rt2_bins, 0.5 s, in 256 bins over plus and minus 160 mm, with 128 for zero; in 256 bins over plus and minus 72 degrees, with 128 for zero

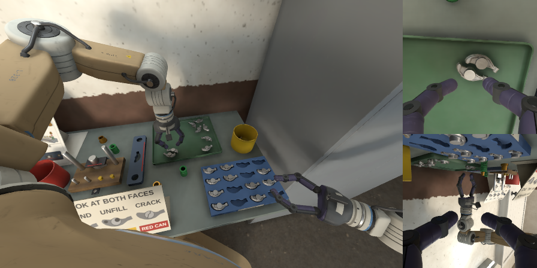R 340 -91 948, 8 98 -17, -100 9 0, 28, tips 0 -23 146, 0 22 147. L 386 302 877, 0 -1 -100, -68 74 0, 30, tips 0 24 146, 0 -23 147. Base. Head 25 47. Camera 96 33 1346, 62 29 -73, 42 -91 0

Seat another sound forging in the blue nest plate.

0 128 128 128 128 128 128 200 128 128 128 128 128 128 128 128 118 128 128 128 194 128 128 128 128 128 128 128 128 128 128 128
